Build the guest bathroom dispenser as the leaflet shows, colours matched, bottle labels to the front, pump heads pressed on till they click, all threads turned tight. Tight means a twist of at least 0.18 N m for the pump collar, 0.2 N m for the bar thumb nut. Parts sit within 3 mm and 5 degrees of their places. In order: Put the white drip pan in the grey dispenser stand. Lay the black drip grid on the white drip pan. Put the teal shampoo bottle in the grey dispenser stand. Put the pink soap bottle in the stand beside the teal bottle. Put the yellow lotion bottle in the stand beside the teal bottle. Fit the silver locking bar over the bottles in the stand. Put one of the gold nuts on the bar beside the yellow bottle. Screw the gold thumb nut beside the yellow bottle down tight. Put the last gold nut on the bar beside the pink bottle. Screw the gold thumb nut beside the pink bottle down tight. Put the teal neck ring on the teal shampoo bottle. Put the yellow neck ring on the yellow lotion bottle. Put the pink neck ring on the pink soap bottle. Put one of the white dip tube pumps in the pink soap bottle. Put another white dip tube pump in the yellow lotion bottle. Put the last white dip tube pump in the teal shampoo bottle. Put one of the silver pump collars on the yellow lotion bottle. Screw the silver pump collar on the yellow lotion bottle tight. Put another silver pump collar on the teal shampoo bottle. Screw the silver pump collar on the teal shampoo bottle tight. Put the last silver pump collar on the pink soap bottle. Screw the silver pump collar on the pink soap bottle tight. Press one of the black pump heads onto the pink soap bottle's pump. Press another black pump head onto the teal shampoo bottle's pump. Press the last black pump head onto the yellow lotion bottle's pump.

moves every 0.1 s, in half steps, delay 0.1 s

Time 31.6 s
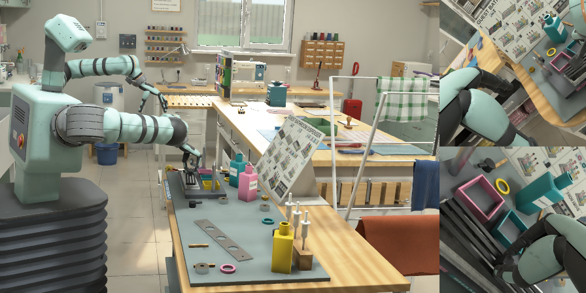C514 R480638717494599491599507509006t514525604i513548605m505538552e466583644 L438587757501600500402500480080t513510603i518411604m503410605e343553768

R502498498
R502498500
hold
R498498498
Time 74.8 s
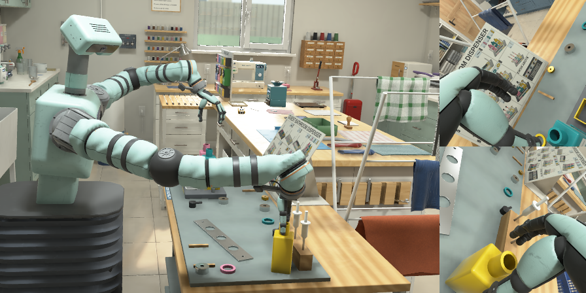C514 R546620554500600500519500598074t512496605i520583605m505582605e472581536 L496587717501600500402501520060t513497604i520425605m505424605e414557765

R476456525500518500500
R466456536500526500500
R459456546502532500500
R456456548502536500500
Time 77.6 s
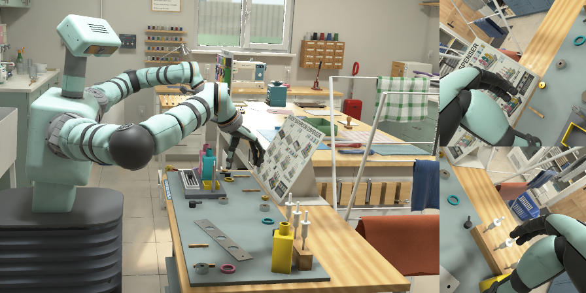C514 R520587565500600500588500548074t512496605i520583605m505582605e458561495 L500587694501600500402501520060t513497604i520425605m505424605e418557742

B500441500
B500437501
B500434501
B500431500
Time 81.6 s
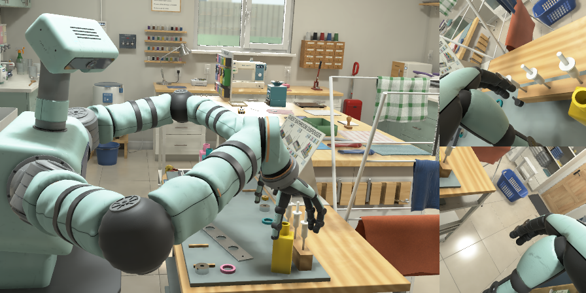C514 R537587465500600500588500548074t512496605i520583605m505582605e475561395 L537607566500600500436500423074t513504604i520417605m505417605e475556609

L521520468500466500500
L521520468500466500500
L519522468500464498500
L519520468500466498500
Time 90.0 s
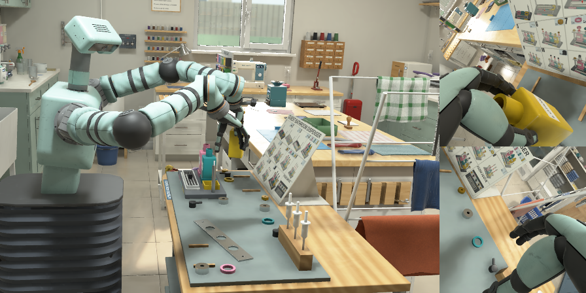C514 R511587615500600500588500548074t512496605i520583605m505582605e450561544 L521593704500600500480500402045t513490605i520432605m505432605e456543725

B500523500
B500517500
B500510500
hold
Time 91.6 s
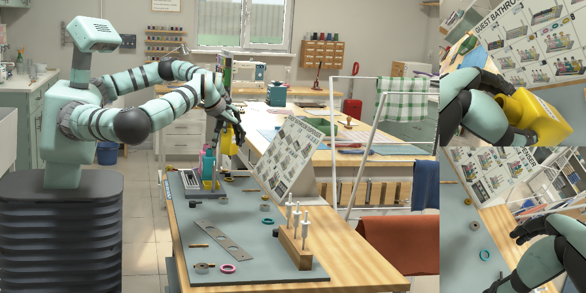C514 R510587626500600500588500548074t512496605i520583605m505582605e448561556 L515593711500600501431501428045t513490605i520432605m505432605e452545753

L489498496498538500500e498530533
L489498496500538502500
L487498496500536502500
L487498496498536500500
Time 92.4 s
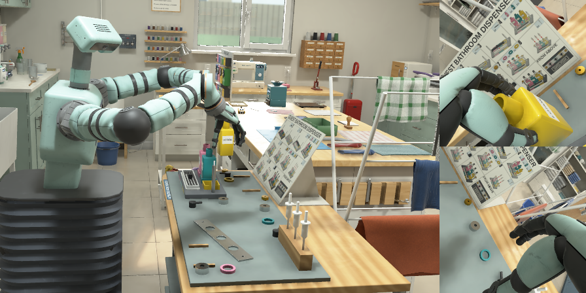C514 R510587626500600500588500548074t512496605i520583605m505582605e448561556 L511594709500600501402500478045t513490605i520432605m505432605e449554767

L487498494498538500500
L487498496498536500500
L489498496500536500500
L489498496500538502500
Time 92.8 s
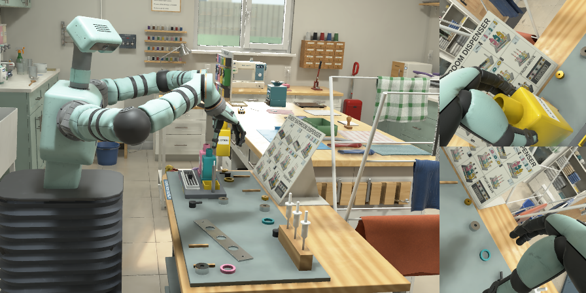C514 R510587626500600500588500548074t512496605i520583605m505582605e448561556 L509594707500600501400500506045t513490605i520432605m505432605e447559772

L489498496498538502500
L489500496498536500500
L487500496500536500500
L487498496500538500500
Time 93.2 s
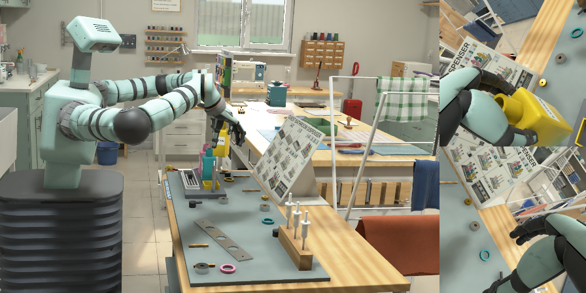C514 R510587626500600500588500548074t512496605i520583605m505582605e448561556 L507594706500600501406499534045t513490605i520432605m505432605e445563775

L489498494500538500500
L489498494500536500500
L487500494498536500500t502479496i500510499m499509499
L487500496498536502500
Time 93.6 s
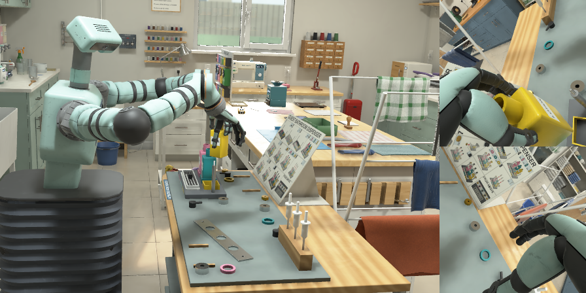C514 R510587626500600500588500548074t512496605i520583605m505582605e448561556 L505595704500600501420499560045t513490605i520432605m505432605e444567777

L489500496500538502500
L489502496500538500500
L489506494500536500500
L489512494500536500500
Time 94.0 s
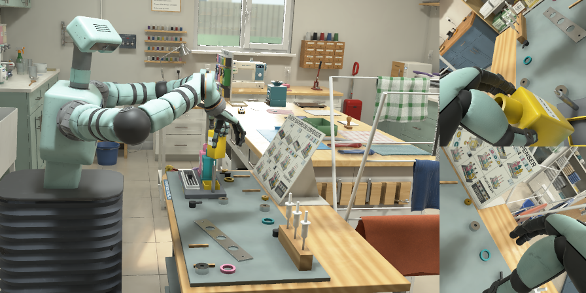C514 R510587626500600500588500548074t512496605i520583605m505582605e448561556 L503595703500600501440499580044t513489604i520432605m505432606e445571776

L487520496500538500500
L487538496500538500500
L489552494500536500500
L491560495500530502500
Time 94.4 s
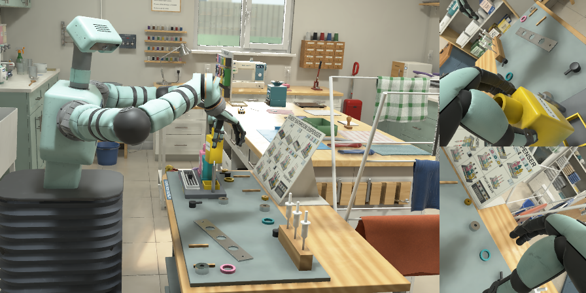C514 R510587626500600500588500548074t512496605i520583605m505582605e448561556 L500601702500600501466499594044t513489604i520432605m505432606e446577774

L491560497500524500500
L494550499500514500500
L496534501500506500500
L496516501
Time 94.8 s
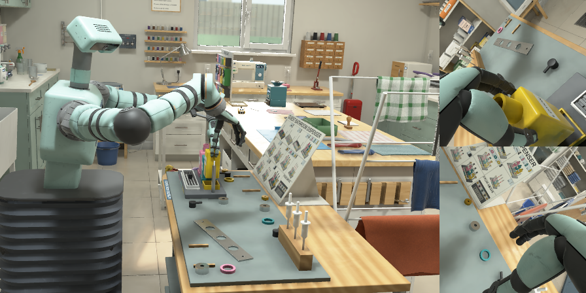C514 R510587626500600500588500548074t512496605i520583605m505582605e448561556 L499614701499600501483499599044t513489604i520432605m505432606e446586772

hold
hold
hold
L497502505497502496500
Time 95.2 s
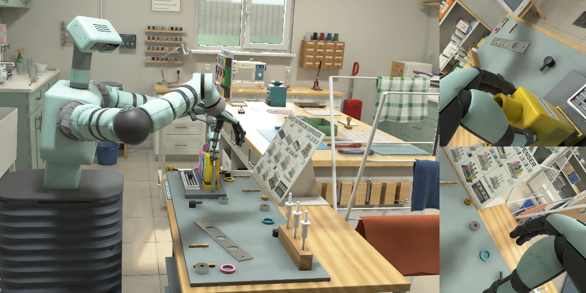C514 R510587626500600500588500548074t512496605i520583605m505582605e448561556 L499617701499600501484499599044t513489604i520432605m505432606e446587772

L495508507497502494500
L495512505
L496516503
L498518500
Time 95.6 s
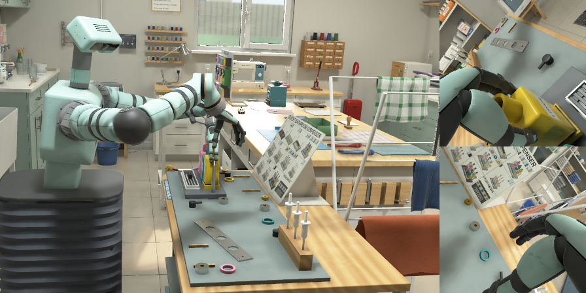C514 R510587626500600500588500548074t512496605i520583605m505582605e448561556 L499620701502600500485500599044t513489604i520432605m505432606e445590773

L498518500
L496512501
L496504503
L498500502
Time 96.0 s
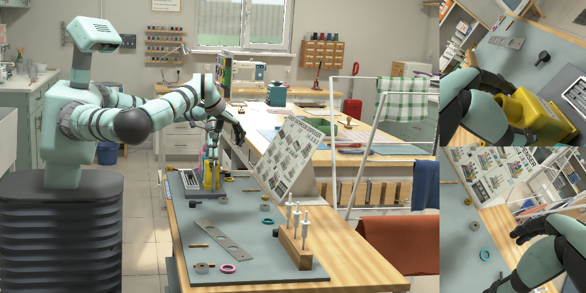C514 R510587626500600500588500548074t512496605i520583605m505582605e448561556 L499624701502600500485500599044t513489604i520432605m505432606e444592773

hold
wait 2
Rt500499500i499501500m500495500
Rt500497499i497503499m499477494
Rt501495499i495504499m499459476
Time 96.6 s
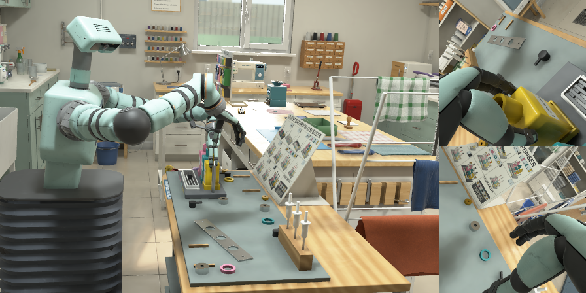C514 R510587626500600500588500548073t512496605i519584605m505580605e448561556 L499624701502600500485500599044t513489604i520432605m505432606e444592772

Rt501494499i495505499m500462462
Ri496503499m501477465
Rm500493482
Rm501498494
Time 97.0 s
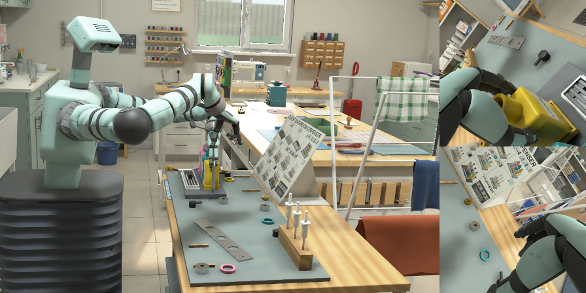C514 R510587626500600500588500548059t513490603i513587605m505537566e448561556 L499624701502600500485500599044t513489604i520432605m505432606e444592772

Rm500500497
hold
Rm500500498
hold
Rt499508501i499495500 Lt500489499i499506500m500506499
Rt500512497i500489493 Lt500499500i500501500m500501500
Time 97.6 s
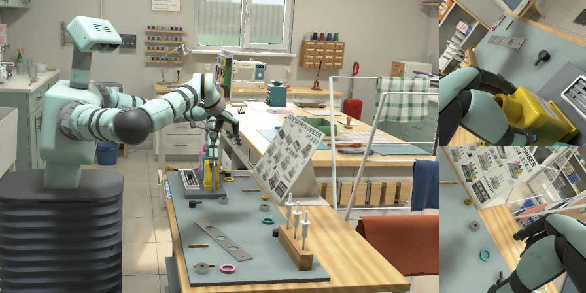C514 R510587626500600500588500548059t513490603i513585605m505537563e448561556 L499624701502600500485500599045t513489604i520432605m505432606e444592772

Rt500515491i500489491 Lt500501500i500499500m500499500
Rt500512488i500493488 Lt500501500i500498500m500498500
Rt500506495i500500498 Lt500501500i500498500m500498500
Rt499504499i500497499m500500498 Lt500502500i500497500m500497500
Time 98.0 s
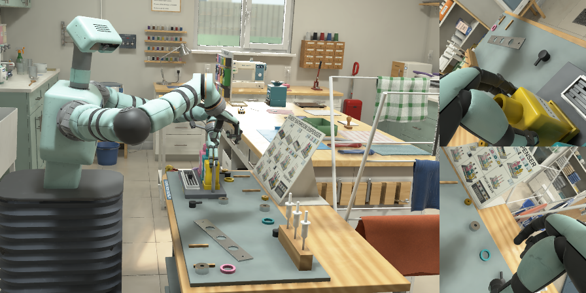C514 R510587626500600500588500548035t513507595i513572596m505536563e448561556 L499624701502600500485500599049t513491605i520430606m505430606e444592772

Rt500500498i500499497m500500499 Lt500507500i500494500m500494500
Rt500502498i500497498 Lt500506500i500495500
Rt500504498i500497499m500500498 Lt500504500i500497500
Rt500499499i500500498m500500501
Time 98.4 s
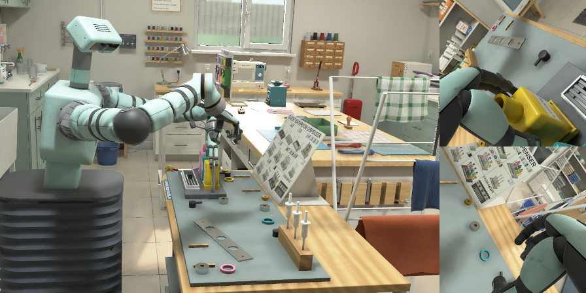C514 R510587626500600500588500548032t513509593i513570595m505536562e448561556 L499624701502600500485500599059t513497605i520424606m505425606e444592772

Rt500498500i500501499m500500501 Lm501499499
Rt500501499i500498498m500500501
R497508494t500499499i500501499m500500501 L496488501
R496532478 L496468501
R494558465500502500500i500502499 L498454500
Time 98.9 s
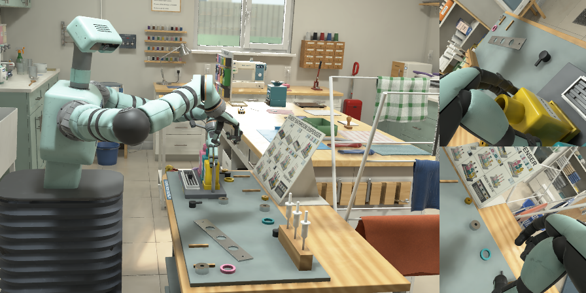C514 R510589625500600500587500548031t513509592i513569593m505536562e447562555 L499622701502600500485500599060t513497605i520424606m506424605e444592773

R493576459500504500500 L498450502500498500500
R492588455 L496450511500494500500
R492592455500502500500 L492454524500486500500
R490592457 L492460538500476500500
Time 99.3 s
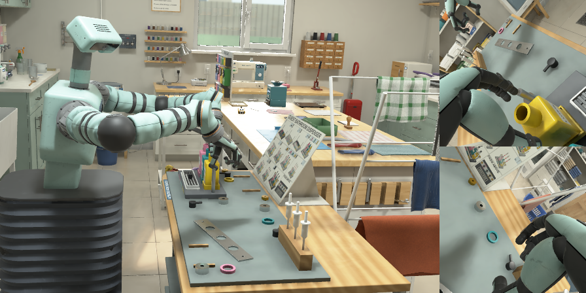C514 R509607615500600500588500547033t513508592i513570592m505536563e439565550 L499612703502600500481500598060t513497605i520424606m506424605e445586774

R490590457500502500500 L490466548498470502500
R492590457500504498500 L489470555498466502500e468486540
R492592457 L489474555500464500500
R491586459500502500500 L489476555500466500500
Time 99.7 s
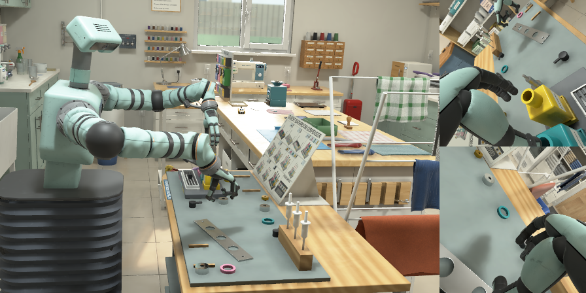C514 R508628605500600500589499545033t513508592i513570592m505536563e433569546 L497605713501600500458501591060t513497605i520424606m506424605e439581783

R492572465 L489474555500466502500
R494558475500502500500 L489474555500464502500
R496544489 L489476555500464500500
R497528496 L487476553498466500500
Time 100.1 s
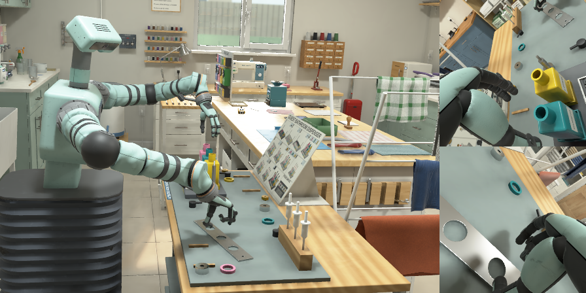C514 R507644598500600501590500544033t513508592i513570592m505536563e431574545 L495600725501600500435500576060t513497605i520424606m506424605e430576791

L487474553498466500500
R498498502 L489474555500466500500
L489474555500466502500
L489474553500466502500
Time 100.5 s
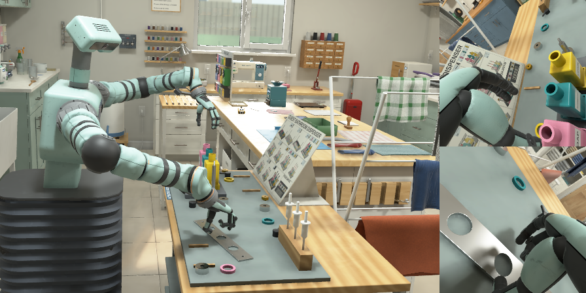C514 R507647598500600501590500544033t513508592i513570592m505536563e431577545 L492595737501600500417501556060t513497605i520424606m506424605e421570798

L489474553500466500500
L489474553500466500500
L489476551500466502500
L489478544500470502500
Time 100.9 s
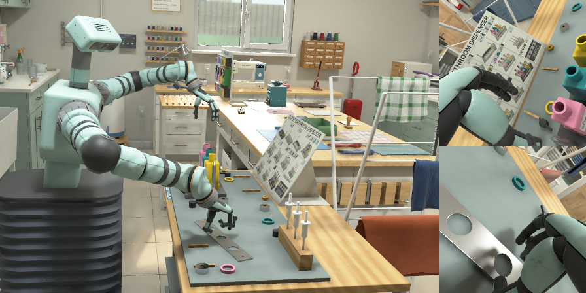C514 R507647598500600501590500544033t513508592i513570592m505536563e431577545 L490589749500600499406501533060t513497605i520424606m506424605e412563801

L493484532502478500500
L495490519502488500500
L495494509500494500500
L496496503500498500500
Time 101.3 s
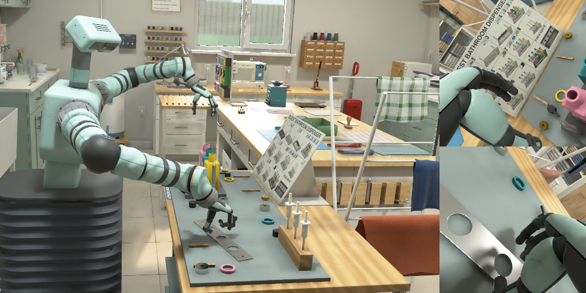C514 R507647598500600501590500544033t513508592i513570592m505536563e431577545 L489587755500600500402500519060t513497605i520424606m506424605e408560803

hold
hold
R498512500
R498526502498500500500
R498530502
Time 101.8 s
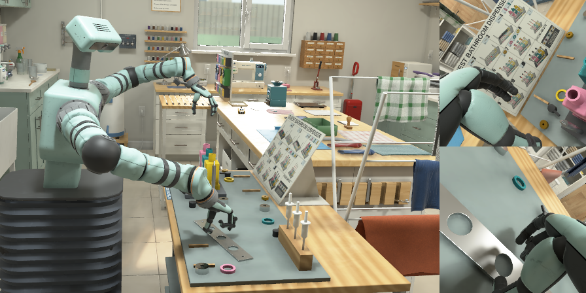C514 R507648598500600501590500544033t513508592i513570592m505536563e431578545 L489587755500600500402500518060t513497605i520424606m506424605e408560803

R498526502
R498512500
L500498500
L502498500
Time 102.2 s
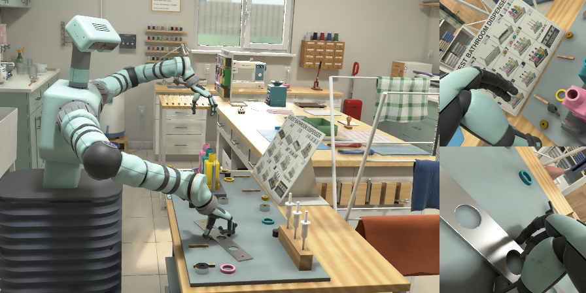C514 R507653599500600500590500544033t513508591i513571592m505536563e432582546 L488587755500600500402500518060t513497605i520424606m506424605e408560803

Ri500500501
Rt500503499i500497500
Rt501505499i501494500
hold
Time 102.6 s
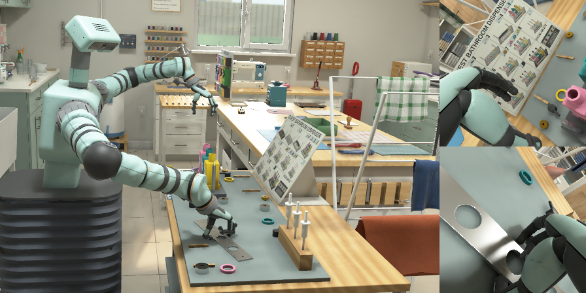C514 R507653599500600500590500544032t513509591i513570592m505536563e432582546 L489587755500600500402500518060t513497605i520424606m506424605e408560803

hold
R496508499500500500500t500501500
hold
Ri501495500
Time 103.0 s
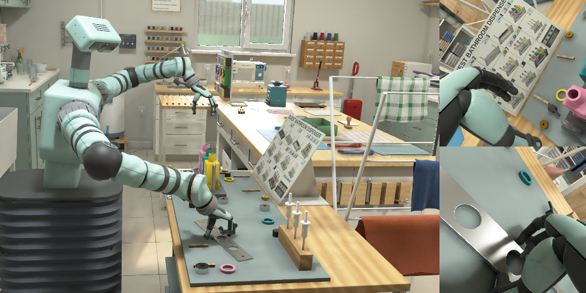C514 R507653599501600500590499544028t513512591i513569591m505536563e432582546 L489587755500600500402500518060t513497605i520424606m506424605e408560803

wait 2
Rt500503500i500498500
Rt501507499i501493499m500500498
Rt501512498i501489498m500500497
R498506498t501513498i502488497
Rt501511498m500500497
Rm500500497
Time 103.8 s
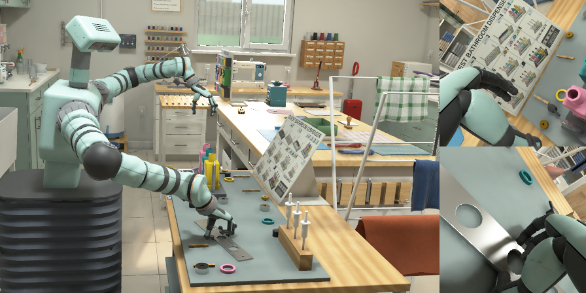C514 R507653599500600500590500544026t513514590i513567590m505536560e432582546 L489587755500600500402500518060t513497605i520424606m506424605e408560803

R498502498t501512498i502488498
R498500498m500500497
R498498500
R498496500
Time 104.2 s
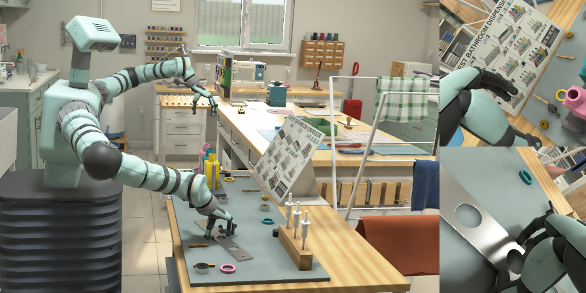C514 R507653599500600500590500544025t513514591i514567591m505537557e432582546 L489587755500600500402500518060t513497605i520424606m506424605e408560803

R498494500i501488497m500500498
R498490500
R498472500
R498456500m500501498
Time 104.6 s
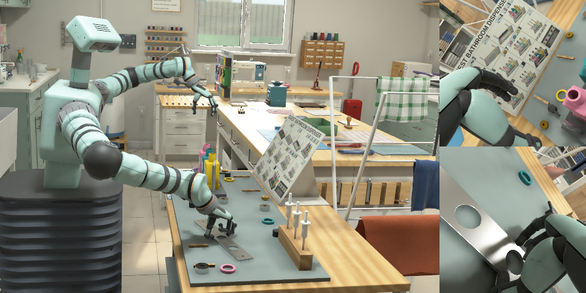C514 R507652599500600500590500544025t513514591i513566591m505537554e432581546 L489587755500600500402500518060t513497605i520424606m506424605e408560803

R496450501
R496452501
R498468500
R498486500
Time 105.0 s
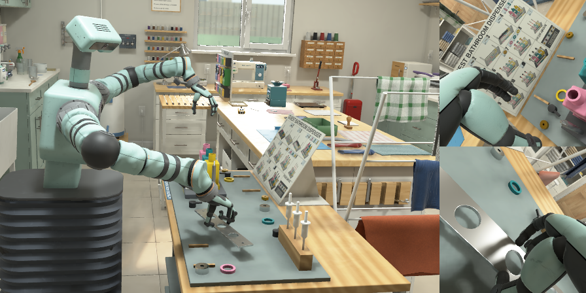C514 R507642599500600500590500544026t514514591i513566591m505538553e431574545 L489587755500600500402500518060t513497605i520424606m506424605e408560803

hold
hold
hold
hold
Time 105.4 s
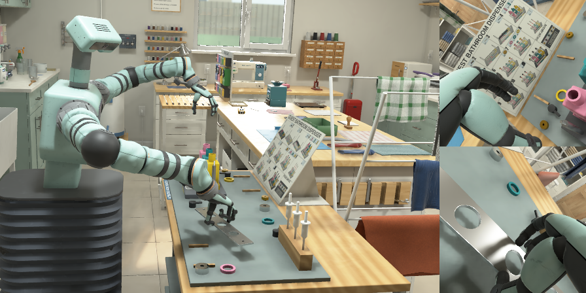C514 R507642599500600500590500544026t514514591i513566591m505538553e431574545 L489587755500600500402500518060t513497605i520424606m506424605e408560803

hold
hold
hold
R496486525500502500500
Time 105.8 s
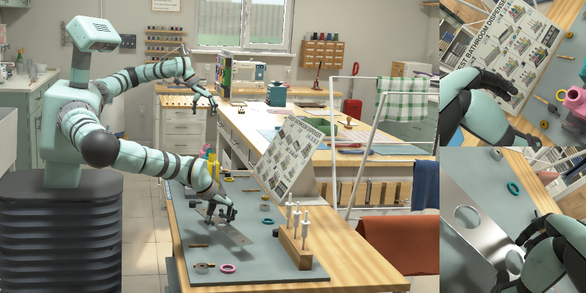C514 R507642599500600500590500544026t514514591i513566591m505538553e431574545 L489587755500600500402500518060t513497605i520424606m506424605e408560803

R495472552500504500500
R494462572500504500500
R493456587500506498500
R492452593500506498500
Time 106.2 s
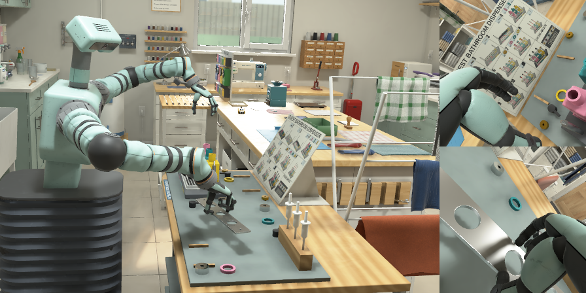C514 R506636611500600500591500541026t513514591i513566591m505538553e435576547 L489587755500600500402500518060t513497605i520424606m506424605e408560803

R492452593502506500500
R490452593502506500500
R490452593500506500500
R492452593500504500500
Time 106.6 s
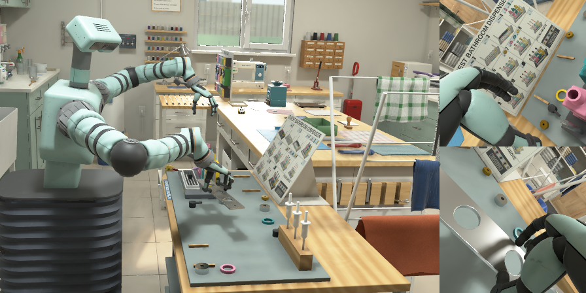C514 R504626631501600501593499536026t514514591i513566591m505538553e446581554 L489587755500600500402500518060t513497605i520424606m506424605e408560803

R492452593500504500500
R492452593500506500500
R492454593502506498500
R490460595502506498500
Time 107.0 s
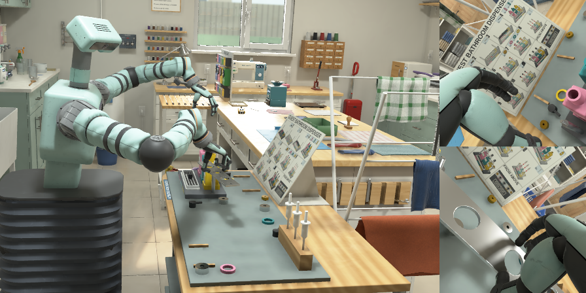C514 R502616652500600501595499532025t514514591i513566591m505538553e462582569 L489587755500600500402500518060t513497605i520424606m506424605e408560803

R491466597500506500500
R491476599500506500500
R491486601502506498500
R489492601502506498500
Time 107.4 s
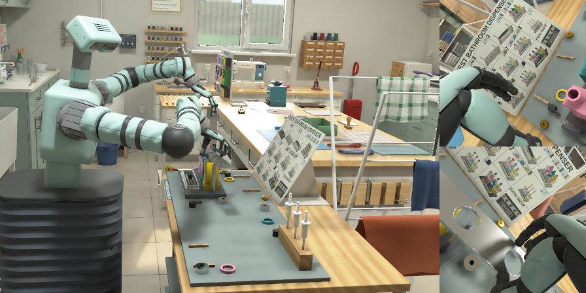C514 R501611674501600501596499528025t514514591i513566591m505538553e474578590 L489587755500600500402500518060t513497605i520424606m506424605e408559803

R489494599502508500500
R491494599502508500500
R491496599502506498500
R491496599504506497500
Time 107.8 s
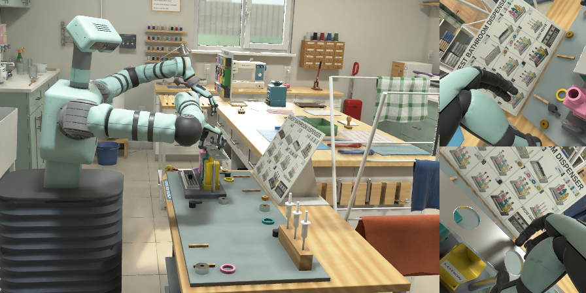C514 R499610697501600500598499522025t514514591i513566591m505538553e478575614 L489587755500600500402500518060t513497605i520424606m506424605e408559803

R493496597504506499500
R492496585502506500500
R494500568
R495512539504502499500
